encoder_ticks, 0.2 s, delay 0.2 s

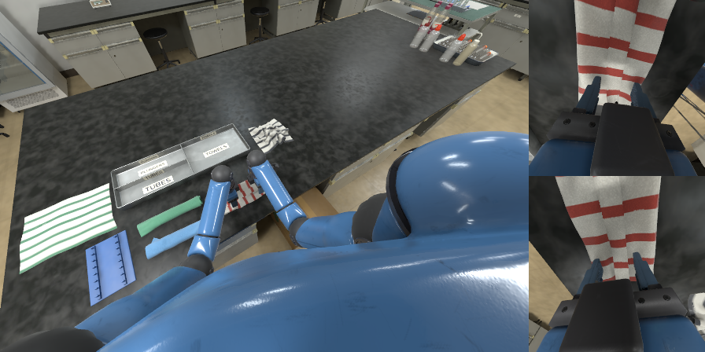R joints -10 10 94 0 -103 -90, 489 -145 806, 0 0 -100, 99 16 0, 57. L joints -29 14 88 0 -102 -51, 466 -3 809, 0 0 -100, -99 -16 0, 56. Torso joints 680. Base. Head -21 59. Camera 93 -25 1590, 48 -19 -86, -36 -93 0
1937,2158,3113,2051,873,1028,57,1712,2210,3048,2050,886,1463,56,680,0,0,2048,1806,2719

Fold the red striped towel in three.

1936,2154,3106,2051,884,1029,54,1711,2207,3036,2050,902,1465,56,680,0,0,2048,1806,2719
